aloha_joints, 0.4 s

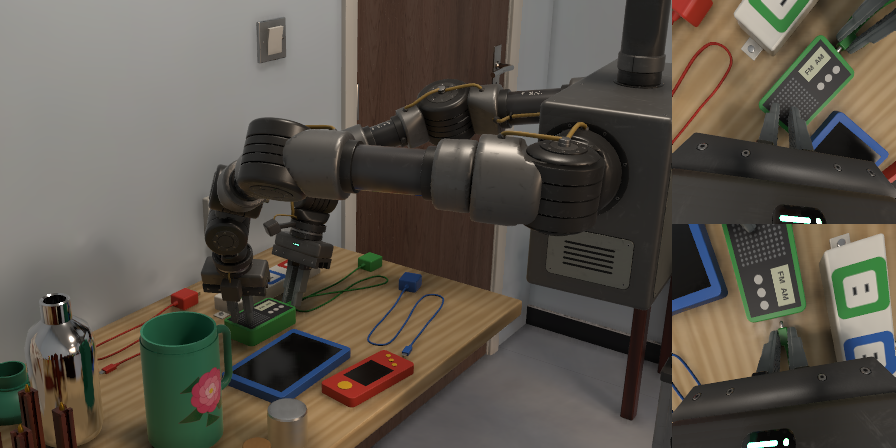R joints 84 -6 -115 43 -49 22 -114, 643 26 28, 4 34 -94, 99 -12 0, 12. L joints 92 18 -126 67 -38 19 82, 659 162 46, 13 -29 -95, -92 -39 0, 14. Torso joints 722. Base. Camera -283 1347 811, 49 -79 -36, -85 -53 0
[1.614, 0.307, -2.206, 1.175, -0.670, 0.327, 1.432, 0.13, 1.457, -0.098, -2.015, 0.758, -0.861, 0.388, -1.993, 0.11, 0.722, 0.000, 0.000, 0.000]

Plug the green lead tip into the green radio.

[1.588, 0.294, -2.214, 1.140, -0.662, 0.338, 1.423, 0.13, 1.448, -0.140, -2.038, 0.689, -0.854, 0.433, -2.005, 0.00, 0.722, 0.000, 0.000, 0.000]
